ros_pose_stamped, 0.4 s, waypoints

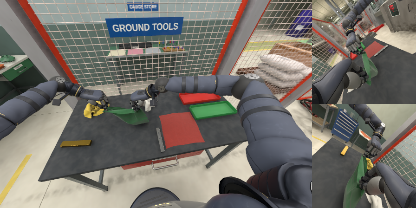R 546 -13 1040, 9 20 -98, 40 89 22, 0, tips 14 41 125, 22 50 126, 4 49 126, -13 47 122, -28 49 109. L 593 160 1040, -2 -22 -98, 14 97 -22, 0, tips 14 -49 123, 22 -54 127, 3 -45 124, -12 -47 122, -28 -49 109. Base. Head -15 45. Camera 129 -21 1479, 68 -18 -71, -26 -97 0
right_pose: {position: {x: 0.5456, y: -0.0135, z: 1.0396}, orientation: {x: 0.207, y: 0.972, z: 0.106, w: 0.023}}
right_gripper: {position: 0.0000}
right_thumb: {thumb_x: 0.0143, thumb_y: 0.0411, thumb_z: 0.1245}
right_index: {index_x: 0.0217, index_y: 0.0502, index_z: 0.1256}
right_middle: {middle_x: 0.0041, middle_y: 0.0491, middle_z: 0.1263}
right_ring: {ring_x: -0.0126, ring_y: 0.0473, ring_z: 0.1220}
right_little: {little_x: -0.0275, little_y: 0.0490, little_z: 0.1091}
left_pose: {position: {x: 0.5933, y: 0.1599, z: 1.0398}, orientation: {x: -0.073, y: -0.991, z: 0.109, w: 0.003}}
left_gripper: {position: 0.0000}
left_thumb: {thumb_x: 0.0138, thumb_y: -0.0487, thumb_z: 0.1231}
left_index: {index_x: 0.0219, index_y: -0.0543, index_z: 0.1268}
left_middle: {middle_x: 0.0029, middle_y: -0.0449, middle_z: 0.1241}
left_ring: {ring_x: -0.0124, ring_y: -0.0471, ring_z: 0.1219}
left_little: {little_x: -0.0279, little_y: -0.0491, little_z: 0.1087}
base: {forward: 0.0000, left: 0.0000, turn_left: 0.000}
head: {pan: -0.260, tilt: 0.786}

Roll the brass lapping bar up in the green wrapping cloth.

right_pose: {position: {x: 0.5840, y: -0.0259, z: 1.0934}, orientation: {x: 0.173, y: 0.973, z: 0.147, w: 0.026}}
right_thumb: {thumb_x: 0.0196, thumb_y: 0.0770, thumb_z: 0.1054}
right_index: {index_x: 0.0187, index_y: 0.0294, index_z: 0.1159}
right_middle: {middle_x: 0.0048, middle_y: 0.0372, middle_z: 0.1196}
right_ring: {ring_x: -0.0126, ring_y: 0.0472, ring_z: 0.1220}
right_little: {little_x: -0.0274, little_y: 0.0490, little_z: 0.1091}
left_pose: {position: {x: 0.6091, y: 0.1553, z: 1.0936}, orientation: {x: 0.022, y: -0.988, z: 0.150, w: -0.009}}
left_thumb: {thumb_x: 0.0197, thumb_y: -0.0777, thumb_z: 0.1061}
left_index: {index_x: 0.0183, index_y: -0.0300, index_z: 0.1162}
left_middle: {middle_x: 0.0051, middle_y: -0.0378, middle_z: 0.1198}
left_ring: {ring_x: -0.0123, ring_y: -0.0478, ring_z: 0.1218}
left_little: {little_x: -0.0278, little_y: -0.0500, little_z: 0.1087}
head: {pan: -0.259, tilt: 0.787}
